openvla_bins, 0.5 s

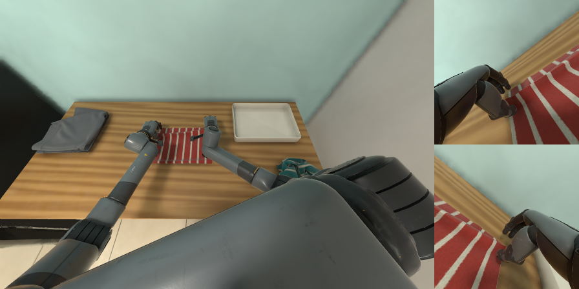R -48 -95 828, -2 21 98, -5 -98 21, 39, tips 17 19 123, 26 74 125, 6 75 124, -15 74 121. L -328 -67 814, -2 21 98, 5 98 -21, 38, tips 17 -19 124, 26 -74 125, 6 -74 124, -15 -74 121. Base. Head -22 58. Camera 1487, 0 -53 -85

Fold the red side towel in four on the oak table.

128 128 128 128 128 128 103 128 128 128 128 128 128 128 128 128 128 128 128 129 129 126 128 128 128 74 128 123 128 128 133 128 128 133 128 128 133 128 128 128 128 128 128
